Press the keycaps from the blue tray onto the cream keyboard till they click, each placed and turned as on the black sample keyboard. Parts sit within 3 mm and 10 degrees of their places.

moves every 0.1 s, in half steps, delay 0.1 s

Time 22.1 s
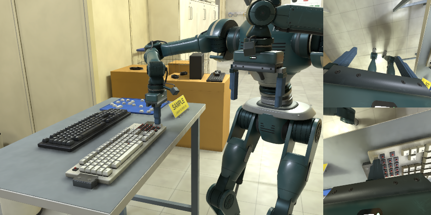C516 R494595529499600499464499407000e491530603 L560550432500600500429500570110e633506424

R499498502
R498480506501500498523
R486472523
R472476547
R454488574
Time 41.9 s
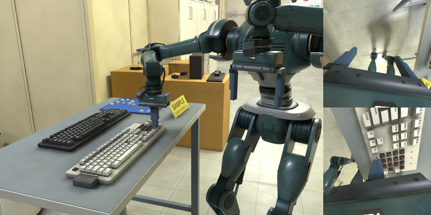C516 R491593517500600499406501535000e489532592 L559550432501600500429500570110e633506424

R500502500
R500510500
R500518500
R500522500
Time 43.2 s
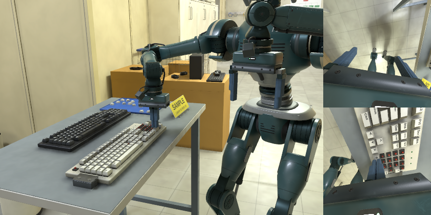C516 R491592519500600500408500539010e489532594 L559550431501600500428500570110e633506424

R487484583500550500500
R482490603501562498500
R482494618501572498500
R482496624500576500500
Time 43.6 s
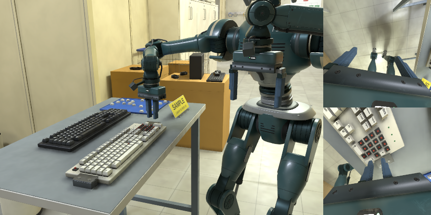C516 R488589539500600499433501574023e495527613 L559550432501600500429500570110e633506424

R479498630500578500500
R479500630500576500500
R480502628500576500500
R483502627501576498500e574456572
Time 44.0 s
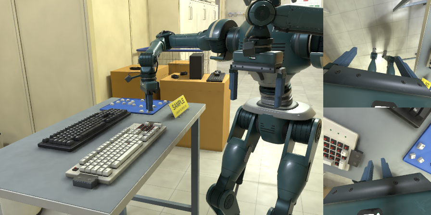C516 R484589563499600499476501597023e505519631 L559550432501600500429500570110e633506424

R480504628503578499500e577460564
R480504628502578501500e576464553
R479506630502578501500e571466542
R479506630500576500500e564470533
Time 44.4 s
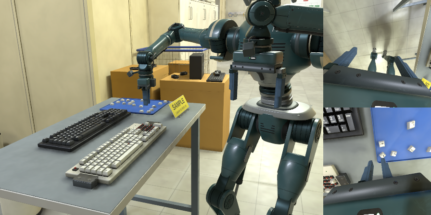C516 R480590590499600499532501595023e521510644 L559550432501600500429500570110e633506424

R479510630500576500500e557476525
R479510630500578500500e546482519
R480510628500578500500e536488513
R480512628502576501500e527492509
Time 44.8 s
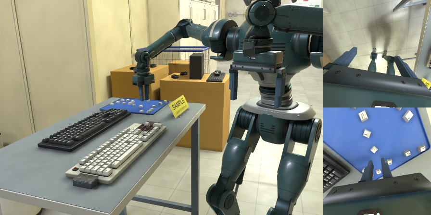C516 R475592617500600499578501562023e534505650 L559550432501600500429500570110e633506424

R482514618503570499500e515502506
R485514606501564498500e505508504
R487514585500552500500
R491512563502538501500
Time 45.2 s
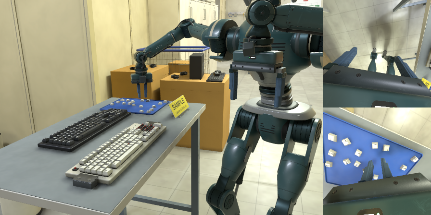C516 R472595641500600499599500517023e537505652 L559550432501600500429500570110e633506424

R493510538502524501500
R495508522502514501500
hold
hold
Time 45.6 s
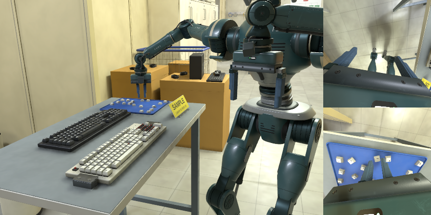C516 R470597648500600499600500501023e536506652 L559550432501600500429500570110e633506424

R500500500500500500500
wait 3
R500508500500504500500
R502518501500506500500
R502522501
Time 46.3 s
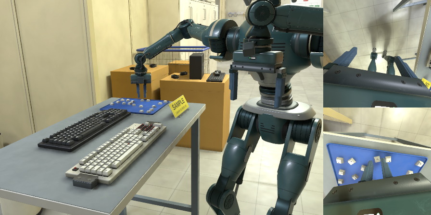C516 R470598648500600499600500499023e536506651 L559550431501600500429500570110e633506424

R500520500
R498514499
R500510500
hold
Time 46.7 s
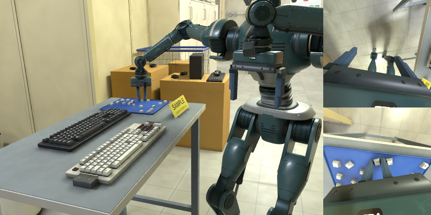C516 R470601648500600499600500498023e534507651 L559550432501600500429500570110e633506424

hold
R500500500500500500491
hold
hold
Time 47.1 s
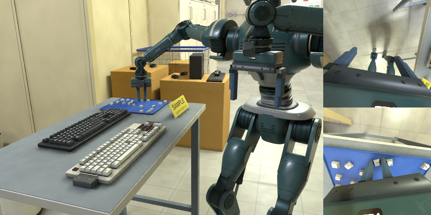C516 R471602648500600499600500498019e534507651 L559550432501600500429500570110e633506424

hold
hold
R500500500500500500496
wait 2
R500482500
R500466496500498500500
R501462477500482500500e516490504
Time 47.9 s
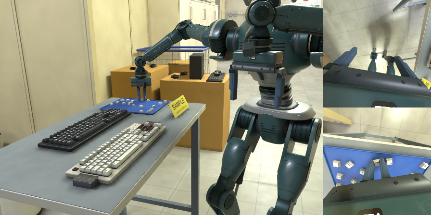C516 R470600648500600499600500498018e535507651 L559550432501600500429500570110e633506424

R501470451500464500500e512492503
R501474418500446500500e500498500
R503476393500430500500
R503478376500420500500
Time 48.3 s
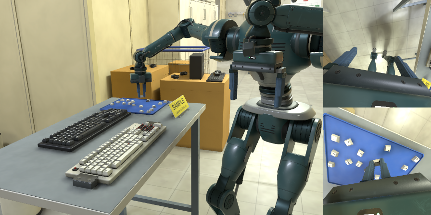C516 R471593635499600500596501528018e537505652 L559550432501600500429500570110e633506424

R504482370498416499500
R503486365498414499500e456516482
R504490363500414500500e450524480
R503492365500414500500e439530471
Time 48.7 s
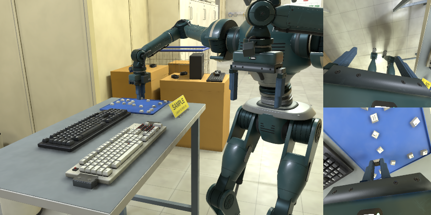C516 R472589608499600500562501579018e530506649 L559550432501600500429500570110e633506424

R503492365498414499500e432534461
R503494365498414499500
R504498363500414500500
R503500365500414500500
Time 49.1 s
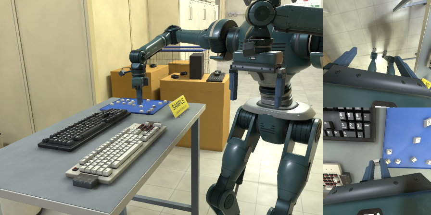C516 R473588580500600500503500600018e516513641 L559550432501600500429500570110e633506424

R503504365500414500500
R503506365500414500500
R503508365498414499500
R503512376498420499500e447534398
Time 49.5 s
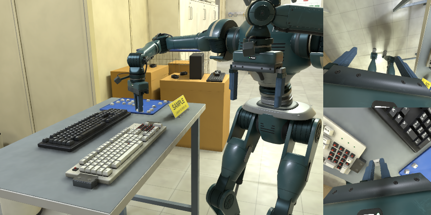C516 R474589548500600500437500578018e497525619 L559550432501600500429500570110e633506424

R502514389499428502500e458524403
R502514410499440502500
R504516432499456502500
R503514460498472499500
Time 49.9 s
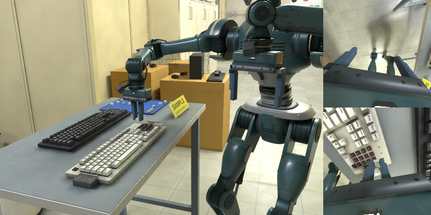C516 R474591530500600500411500546018e491528604 L559550431501600500429500570110e633505424

R501510481498484499500
R499506493
hold
hold
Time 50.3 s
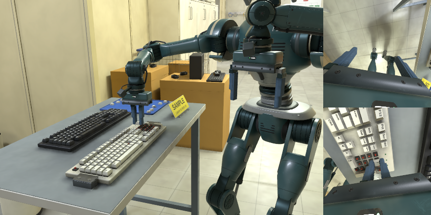C516 R474593526500600499407501537018e490530599 L559550432501600500429500570110e633505424

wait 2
R502510501
R502518501500498500500
R502516501
hold
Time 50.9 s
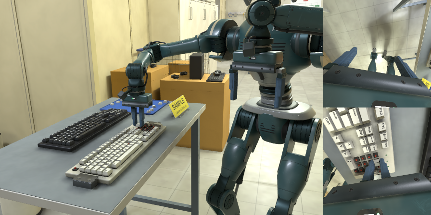C516 R475596526500600499407501536018e490531599 L559550432501600500429500570110e633505424

hold
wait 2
R500500500502500501510
R500500500502500501504
R500500500500500500500
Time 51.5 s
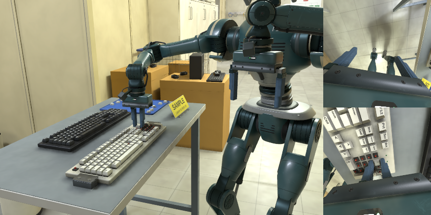C516 R475596526500600500407500536026e490531599 L559550432501600500429500570110e633505424

hold
hold
hold
R500490500
R499482502500500500479
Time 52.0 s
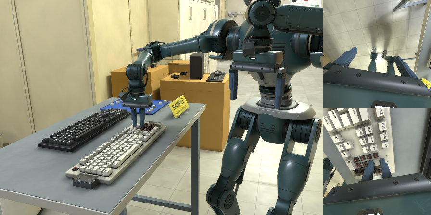C516 R475595526500600500407500536022e490531599 L559550432501600500429500570110e633505424

R500484500
R500494500
hold
hold
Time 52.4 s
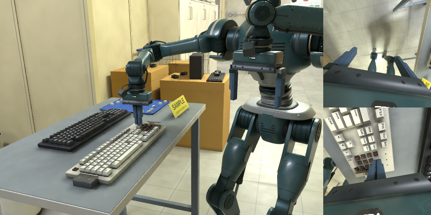C516 R475593526500600499407500536000e490530599 L559550432501600500429500570110e633505424

hold
R500502500
R500510500
R500518500
R500522500
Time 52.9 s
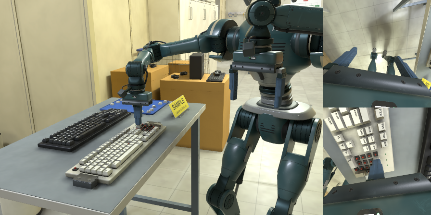C516 R475594526500600499407500536000e490531599 L559550432501600500429500570110e633505424

R500530500
R500530500
hold
hold
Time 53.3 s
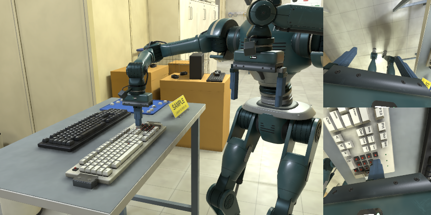C516 R475595526499600499407500536000e490531599 L560550432500600500429500570110e633505424

R500504500
R498480504501500498523
R494470526500506500500
R490472556500512500500
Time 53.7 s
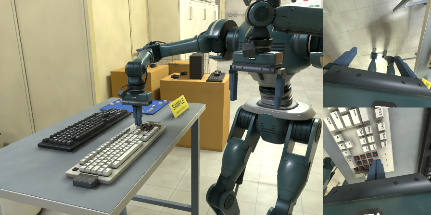C516 R474591528500600500407500538010e490530601 L559551431501600500428500570110e633506424

R485486589500518500500
R479492610498522499500
R474494626500524500500
R474496632500526500500
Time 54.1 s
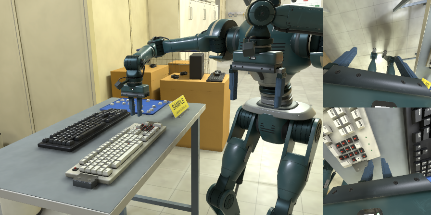C516 R470589549500600499414500551023e497524619 L559550432501600500429500570110e633505424

R474500636500526500500
R474500638500526500500
R474502636500526500500
R474504636501528498500e554470552
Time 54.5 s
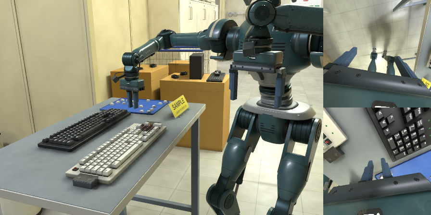C516 R464589578499600499425500566023e510516635 L559550432501600500429500570110e633505424

R474506636503528499500e555476546
R474506638502526501500e548480537
R474508638500526500500
R474510636500526500500
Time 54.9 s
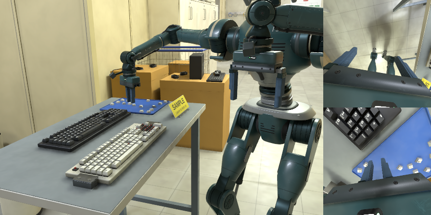C516 R459590607500600499440501580023e520511643 L559550432501600500429500570110e633505424

R474512636502528501500
R473512634502526501500
R476514626500524500500
R480516613500522500500e494514498
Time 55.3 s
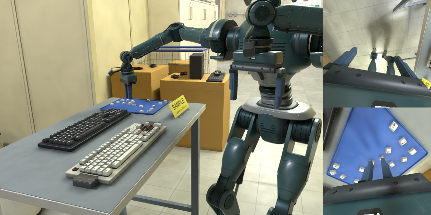C516 R453593634500600499456501590023e522510645 L559550432501600500429500570110e633505424

R484514591502518501500
R487512568502514501500
R491510542502508501500
R495510524502504501500
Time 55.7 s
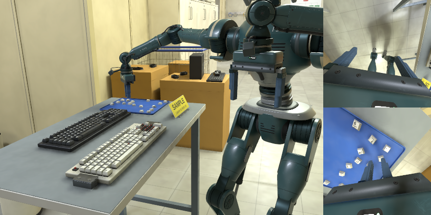C516 R451596650500600499466501594023e520513643 L559550432501600500429500570110e633506424

hold
R499502502500502500500
hold
hold
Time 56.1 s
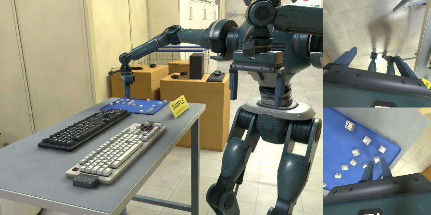C516 R450597651500600499467501594023e519513643 L559550431501600500429500570110e633506424

hold
R501508498
R501518498
R501524498
R500520500
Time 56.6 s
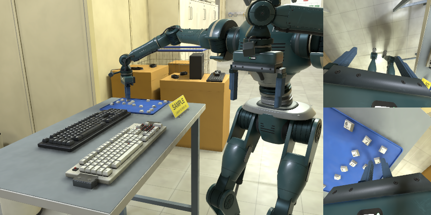C516 R450599651500600499467501594023e519513643 L559550432501600500429500570110e633506424

R499514502
R500508500
hold
R500502500
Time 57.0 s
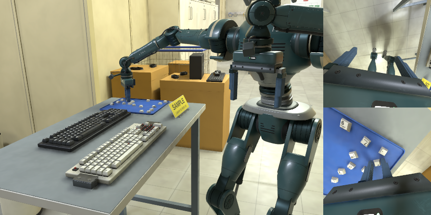C516 R450602651500600499467501594023e517514642 L559550432501600500429500570110e633506424

hold
R500500500500500500490
hold
hold
hold
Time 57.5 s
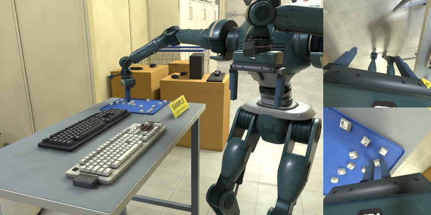C516 R450602651500600499467501594018e517514642 L559550432501600500429500570110e633506424

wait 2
R500484500
R502468496500498500500
R505464476500486500500
R512470451500470500500
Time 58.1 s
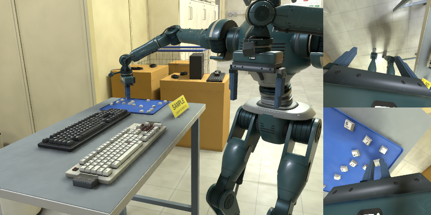C516 R451598650499600499465500594018e519513643 L559550432501600500429500570110e633506424

R517476421500452500500
R524478400498438499500e519492512
R526480383498430499500e514496508
R527482377498428499500e502500501
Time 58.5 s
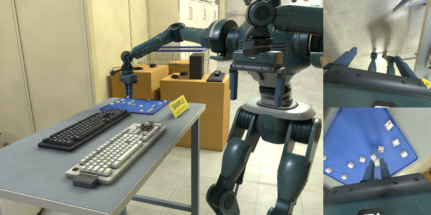C516 R455592632499600499433500575018e523510646 L559550432501600500429500570110e633506424

R530488374501426498500
R531490370501424498500
R529492371498424499500
R528492373498424499500
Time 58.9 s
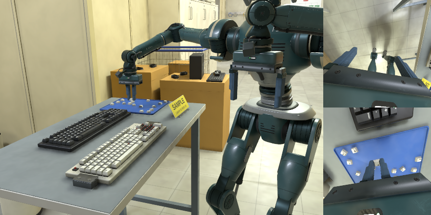C516 R461590606500600500404500529018e522510645 L559550432501600500429500570110e633506424

R531496372498424499500
R531498370500424500500
R529500371500426500500
R529502371500426500500
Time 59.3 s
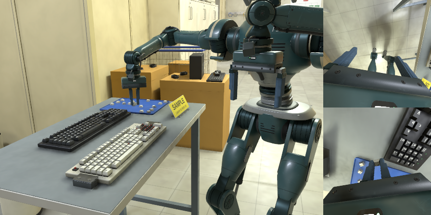C516 R468588576499600500406499467018e510516636 L559550432501600500429500570110e633506424

R531504372499426497500
R530506374498424499500
R527508381500430500500e446532420
R524512393500436500500e453526418
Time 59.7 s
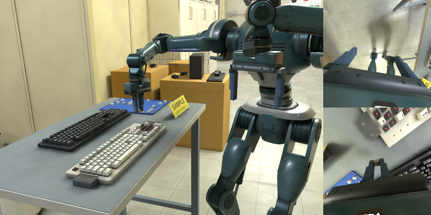C516 R474589553500600499431500427018e501523625 L559550432501600500429500570110e633506424

R520512415500450500500
R516516440500462500500
R510512461498476499500
R504510480498486499500
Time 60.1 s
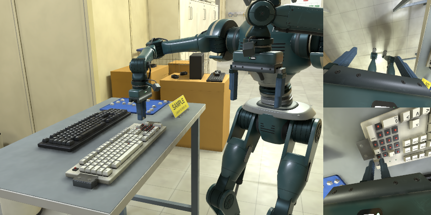C516 R478592536500600500460500408018e493527610 L559550432501600500429500570110e633506424

R501506492
hold
hold
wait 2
R502510501
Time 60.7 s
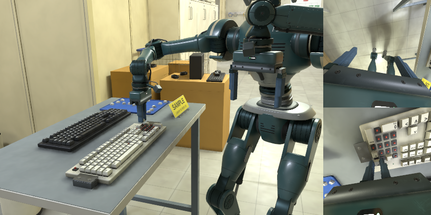C516 R478593535500600499463500407018e492528608 L559550432501600500429500570110e633506424

R501518503
R501516503
hold
hold
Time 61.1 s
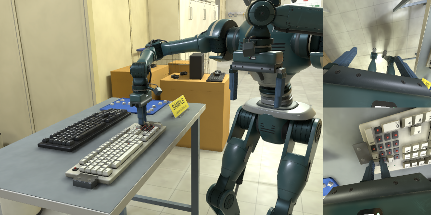C516 R478596535500600499463500407018e492529608 L559550432501600500429500570110e633506424

hold
hold
R500500500500500500510
R500500500500500500504
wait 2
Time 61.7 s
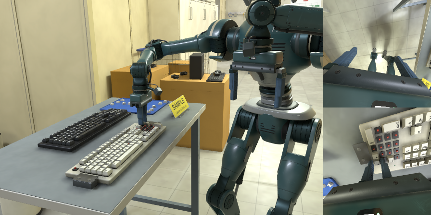C516 R478596535500600499463500407022e492529608 L559550432501600500429500570110e633506424

hold
hold
R501490498
R501482498500500500479
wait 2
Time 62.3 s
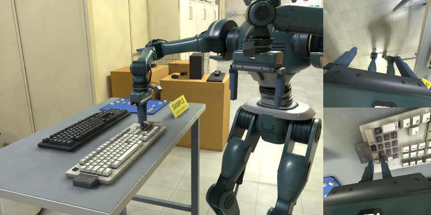C516 R478594535500600499463500407022e492529608 L559550432501600500429500570110e633506424

hold
hold
hold
hold
